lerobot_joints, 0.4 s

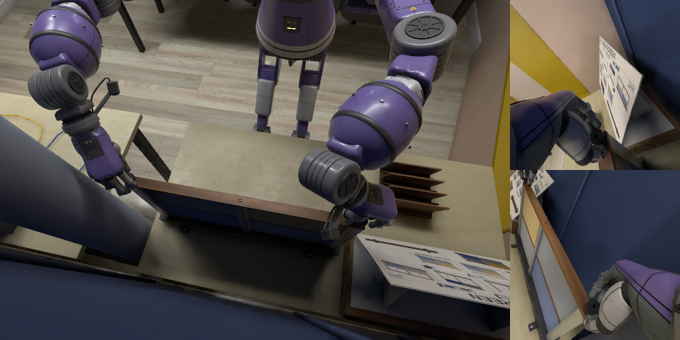R joints 117 56 -95 76 104 -55 -18, 607 -295 1071, 1 1 -100, 83 56 1, 28, tips 15 25 124, 23 68 125, 6 69 125, -10 41 66. L joints 120 16 -106 50 77 -110 128, 610 227 1068, 0 0 -100, 17 -99 0, 29, tips 15 -25 124, 23 -69 125, 6 -69 125, -10 -40 66. Torso joints 471. Base. Camera 799 63 1657, -40 -12 -91, -20 98 -4
{"right_j1.pos": 117.4, "right_j2.pos": 56.3, "right_j3.pos": -95.2, "right_j4.pos": 76.0, "right_j5.pos": 104.3, "right_j6.pos": -54.9, "right_j7.pos": -18.0, "right_grip.pos": 29, "right_thumb_x.pos": 15.2, "right_thumb_y.pos": 25.3, "right_thumb_z.pos": 124.1, "right_index_x.pos": 23.5, "right_index_y.pos": 68.3, "right_index_z.pos": 125.1, "right_middle_x.pos": 6.1, "right_middle_y.pos": 68.5, "right_middle_z.pos": 125.2, "right_ring_x.pos": -10.1, "right_ring_y.pos": 40.6, "right_ring_z.pos": 66.2, "left_j1.pos": 120.2, "left_j2.pos": 16.0, "left_j3.pos": -106.3, "left_j4.pos": 50.2, "left_j5.pos": 77.4, "left_j6.pos": -109.7, "left_j7.pos": 128.4, "left_grip.pos": 30, "left_thumb_x.pos": 14.5, "left_thumb_y.pos": -25.2, "left_thumb_z.pos": 124.1, "left_index_x.pos": 23.5, "left_index_y.pos": -68.6, "left_index_z.pos": 125.1, "left_middle_x.pos": 6.2, "left_middle_y.pos": -69.1, "left_middle_z.pos": 125.4, "left_ring_x.pos": -9.7, "left_ring_y.pos": -40.3, "left_ring_z.pos": 65.8, "t1.pos": 470.8, "forward.pos": 0.0, "left.pos": 0.0, "turn_left.pos": 0.0}

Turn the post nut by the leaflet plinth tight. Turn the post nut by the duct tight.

{"right_j1.pos": 117.6, "right_j2.pos": 56.4, "right_j3.pos": -95.5, "right_j4.pos": 76.5, "right_j5.pos": 103.4, "right_j6.pos": -54.6, "right_j7.pos": -16.3, "right_grip.pos": 24, "right_thumb_x.pos": 15.2, "right_thumb_y.pos": 29.3, "right_thumb_z.pos": 124.1, "right_index_x.pos": 23.5, "right_index_y.pos": 64.3, "right_index_z.pos": 125.1, "right_middle_x.pos": 6.1, "right_middle_y.pos": 63.5, "right_middle_z.pos": 125.2, "right_ring_x.pos": -10.1, "right_ring_y.pos": 40.7, "right_ring_z.pos": 65.9, "left_j1.pos": 120.2, "left_j2.pos": 16.3, "left_j3.pos": -106.2, "left_j4.pos": 50.9, "left_j5.pos": 77.3, "left_j6.pos": -109.3, "left_j7.pos": 127.9, "left_grip.pos": 24, "left_thumb_x.pos": 14.5, "left_thumb_y.pos": -29.2, "left_thumb_z.pos": 124.0, "left_index_x.pos": 23.5, "left_index_y.pos": -64.6, "left_index_z.pos": 125.1, "left_middle_x.pos": 6.2, "left_middle_y.pos": -64.1, "left_middle_z.pos": 125.4, "left_ring_x.pos": -9.8, "left_ring_y.pos": -40.6, "left_ring_z.pos": 65.2, "t1.pos": 470.8, "forward.pos": 0.1, "left.pos": -0.1, "turn_left.pos": 0.0}
